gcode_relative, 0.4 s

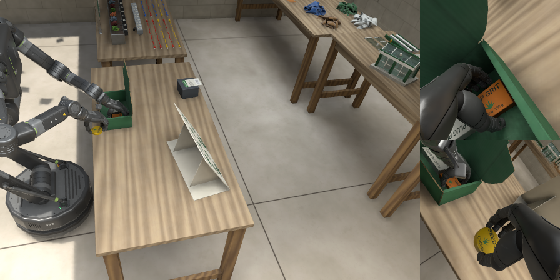R 389 -291 168, 0 0 -100, 91 42 0, 47, tips 15 14 124, 21 76 125, 4 77 125, -13 71 122, -28 73 109. L 505 -70 20, 0 0 -100, -100 7 0, 69, tips 15 -4 124, 21 -88 125, 5 -88 126, -13 -89 121, -27 -88 110. Base. Camera 454 -1591 1324, 28 66 -70, 95 -30 9

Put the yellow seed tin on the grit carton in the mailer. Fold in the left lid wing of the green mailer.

T1 G91 G1 X0.7 Y1.9 Z-0.1 A0.0 B0.1 C-0.2 S32.4
T2 G91 G1 X-1.2 Y1.8 Z64.2 A0.0 B0.0 C0.0 S69.7
T2 M100 (middle) -1.0 -0.1 -0.1
